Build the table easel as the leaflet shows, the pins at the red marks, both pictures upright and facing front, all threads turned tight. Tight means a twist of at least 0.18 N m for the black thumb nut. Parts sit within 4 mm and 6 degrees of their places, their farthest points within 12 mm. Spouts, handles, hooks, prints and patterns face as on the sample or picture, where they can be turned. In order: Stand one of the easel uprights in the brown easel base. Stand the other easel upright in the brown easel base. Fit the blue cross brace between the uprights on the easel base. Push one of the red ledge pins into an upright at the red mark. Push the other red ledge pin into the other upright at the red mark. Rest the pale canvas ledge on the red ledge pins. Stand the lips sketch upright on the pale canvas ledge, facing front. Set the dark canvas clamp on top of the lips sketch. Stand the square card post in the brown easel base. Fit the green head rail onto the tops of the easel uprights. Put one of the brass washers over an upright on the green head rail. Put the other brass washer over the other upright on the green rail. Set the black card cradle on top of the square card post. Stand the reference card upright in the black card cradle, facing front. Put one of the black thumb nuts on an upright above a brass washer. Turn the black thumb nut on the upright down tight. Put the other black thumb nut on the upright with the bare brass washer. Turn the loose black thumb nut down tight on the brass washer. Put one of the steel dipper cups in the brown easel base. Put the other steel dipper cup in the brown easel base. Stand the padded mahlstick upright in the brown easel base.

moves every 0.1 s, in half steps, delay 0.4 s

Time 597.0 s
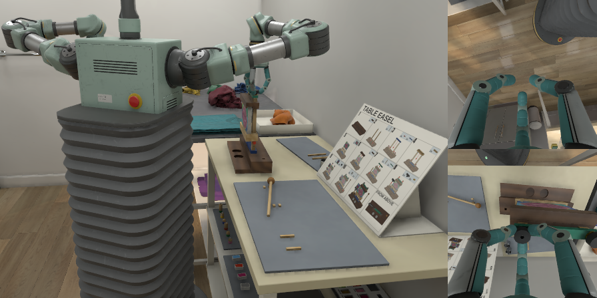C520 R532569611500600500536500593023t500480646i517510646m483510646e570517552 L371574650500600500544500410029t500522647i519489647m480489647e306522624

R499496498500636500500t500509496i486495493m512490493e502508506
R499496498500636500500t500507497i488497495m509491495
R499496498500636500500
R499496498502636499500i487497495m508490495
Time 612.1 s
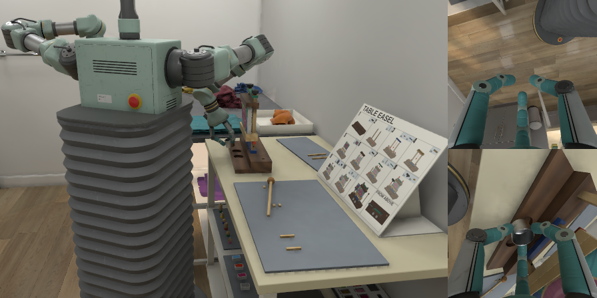C520 R509627634545589504589455507034t500475646i522512646m478512646e534531613 L371574650500600500544500410029t500522647i519489647m480489647e306522624

R546518502501500494500
R538516500
R523514499
R509512499501500502500i487495495m510494496
R499510498500502504500
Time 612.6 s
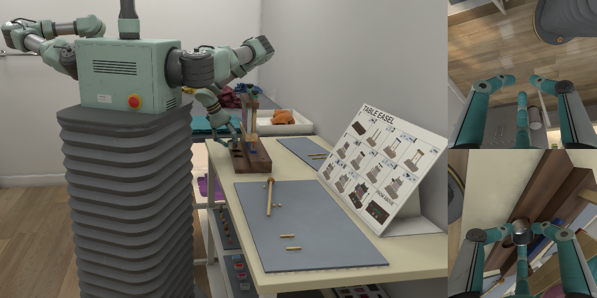C520 R513629635547588504588453508034t500475646i522512646m478512646e535532613 L371574650500600500544500410029t500522647i519489647m480489647e306522624

R496506498499502510500
R496502498500500514500
R501500497497500518500
R505500497498500520500
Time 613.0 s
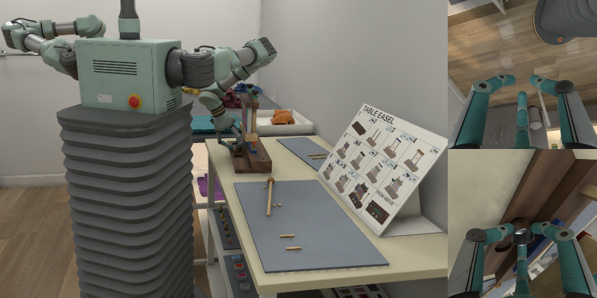C520 R516632635548588504588452507034t500475646i522512646m478512646e537533612 L371574650500600500544500410029t500522647i519489647m480489647e306522624

R507500496498500523500
R508500497498500523500
R506504498498500520500i488493495m512496496
R506508498500500514500
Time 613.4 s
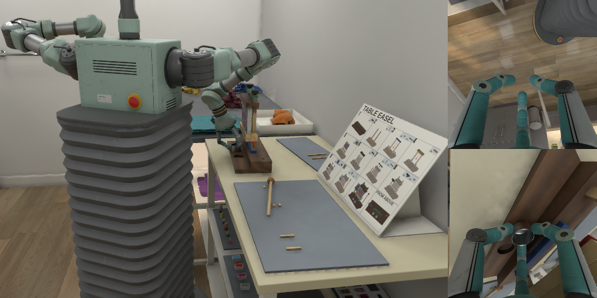C520 R516633635541591503591459507034t500475646i521512646m478511646e540535609 L371574650500600500544500410029t500522647i519489647m480489647e306522624

hold
hold
hold
Rt500505498i491495496m509496496
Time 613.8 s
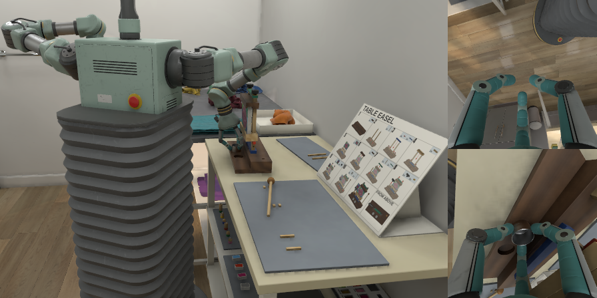C520 R517634635530595502595470507034t500475646i521512646m478512646e546535604 L371574650500600500544500410029t500522647i519489647m480489647e306522624

Rt500502500i497498499m503499499
Rt500499500i501500500m499500500
Rt500497500i501501500m498501500
Rt500496500i502501500m497501500
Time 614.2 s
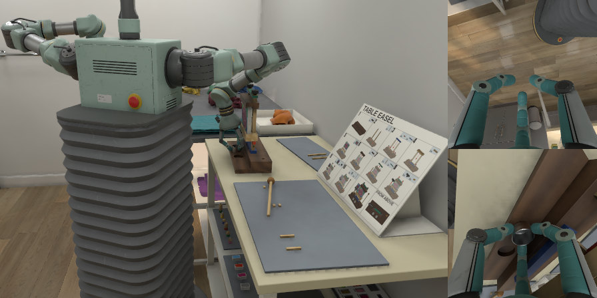C520 R517634635527596502596472507034t500475646i522512646m478512646e548536602 L371574650500600500544500410029t500522647i519489647m480489647e306522624

Rt500495501i503502500m497502500
Rt500493501i505502500m497502500
Rt500491501i504502500m497502500
R501500497t500490501
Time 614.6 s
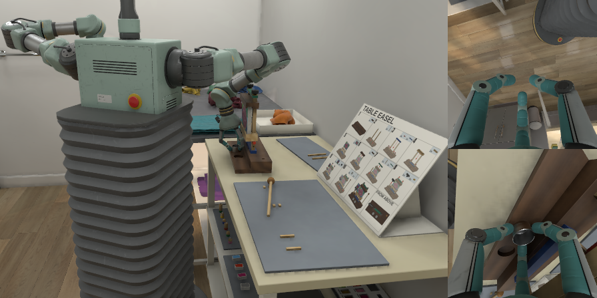C520 R517634635527596502596472507038t500474645i524514647m476513646e548536602 L371574650500600500544500410029t500522647i519489647m480489647e306522624

Rt500491502
Rt500499501
Rt500503500
hold
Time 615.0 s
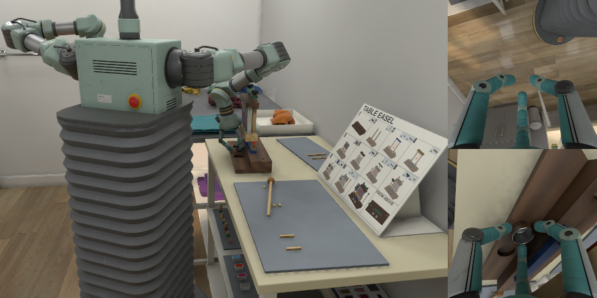C520 R517634635527596502596472507047t500469645i528516647m472515646e548536602 L371574650500600500544500410029t500522647i519489647m480489647e306522624

hold
R496492498501500490500t500501500i501501500m499501500
R489486498502500480500
R473474496503500472500
R461462494502500470500
R447438491502498473500
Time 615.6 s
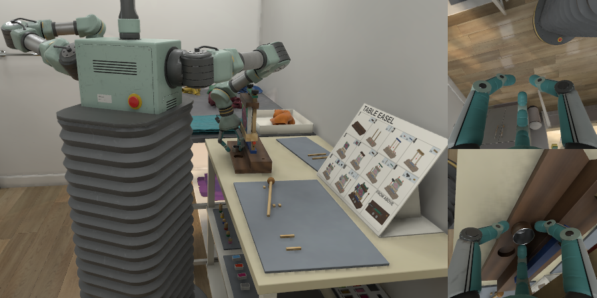C520 R517635635528596502596472507050t500466647i529516647m472516646e548537602 L371574650500600500544500410029t500522647i519489647m480489647e306522624

R442414492500498478500
R452380492499498487500
R472354494497498492500
R491336494496498498500
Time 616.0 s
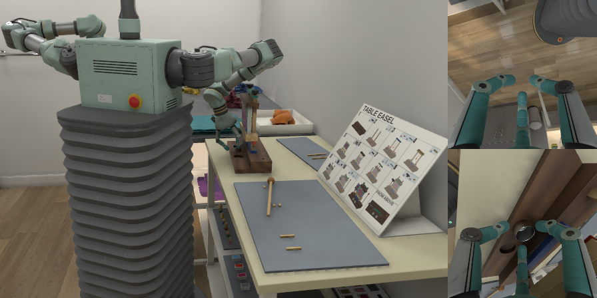C520 R514631635539592503592461507051t500467647i529517647m471517646e541534609 L371574650500600500544500410029t500522647i519489647m480489647e306522624

R505328492
R514328489497506502500
R524330489499514503500e526390425
R538334485502524506500
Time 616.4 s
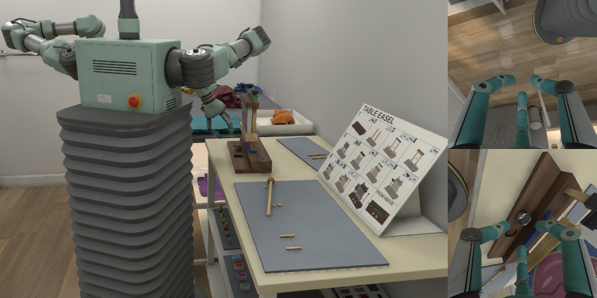C520 R506615634548588504587452508051t500467647i529517647m471517646e531521613 L371574650500600500544500410029t500522647i519489647m480489647e306522624

R556340483503532508500
R583356478505542511500
R608378472505552511500
R635414466506562510500
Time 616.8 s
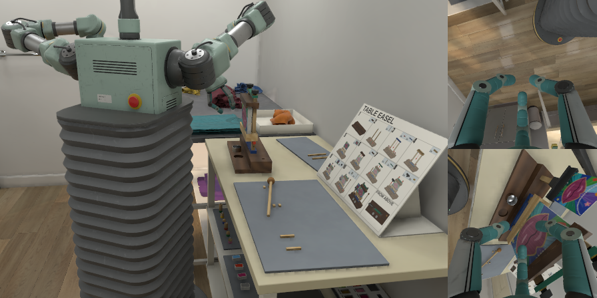C520 R507587633548588502588452507051t500467647i529517647m471517646e533500603 L371574650500600500544500410029t500522647i519489647m480489647e306522624

R652450463508566509500
R661490462507568507500e579542419
R663520463507568507500e582566431
R659548463505566504500e582588446
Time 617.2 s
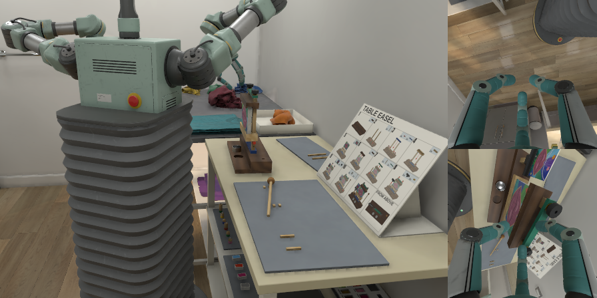C520 R518563630542590494590457488051t500467647i529517647m471517646e541488586 L371574650500600500544500410029t500522647i519489647m480489647e306522624

R656564462504562502500e572590452
R647578463504558500500e562596460
R643588464504554500500e551592465
R636596464504552500500
